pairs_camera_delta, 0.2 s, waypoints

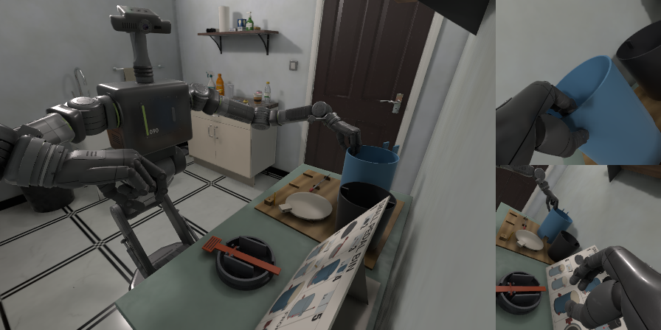R -181 60 425, 37 73 58, 81 -56 19, 21, tips 15 29 124, 23 65 126, 6 65 125, -10 40 66, -22 39 60. L 410 -46 935, 24 97 10, -55 5 84, 0, tips 15 -38 124, 23 -52 125, 6 -54 125, -10 -40 60, -21 -40 54. Base. Camera 1383, 1 -90 -44

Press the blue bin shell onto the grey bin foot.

R: position x=+0 y=+0 z=+0 grip=+1 thumb thumb_x=+0 thumb_y=+0 thumb_z=+0 index index_x=+0 index_y=+0 index_z=+0 middle middle_x=+0 middle_y=+0 middle_z=+0 ring ring_x=+0 ring_y=+0 ring_z=+0 little little_x=+1 little_y=+0 little_z=-1 | L: position x=+0 y=+0 z=+0 rotation rx=-0.2 ry=+0.0 rz=-0.1 thumb thumb_x=+3 thumb_y=-21 thumb_z=-9 index index_x=-2 index_y=+9 index_z=-3 middle middle_x=-1 middle_y=+11 middle_z=-6 ring ring_x=+0 ring_y=-1 ring_z=-3 little little_x=+0 little_y=-1 little_z=-2
